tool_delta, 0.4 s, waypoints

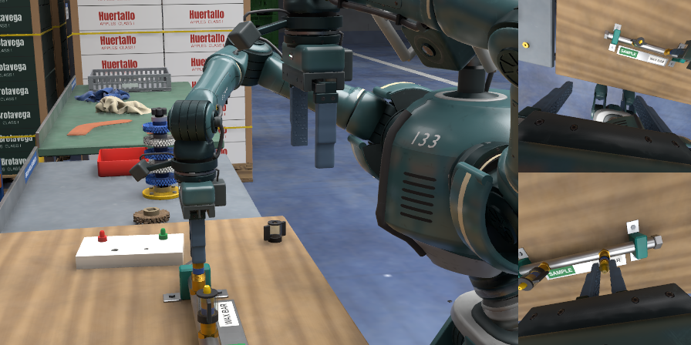R -100 401 1075, 0 100 1, -17 -1 99, 17. L 60 184 848, 0 100 0, -18 0 98, 110. Base. Camera 512, 0 25 97, 100 1 0

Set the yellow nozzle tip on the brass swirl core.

R500500502500500500517 L500500500 B500500500
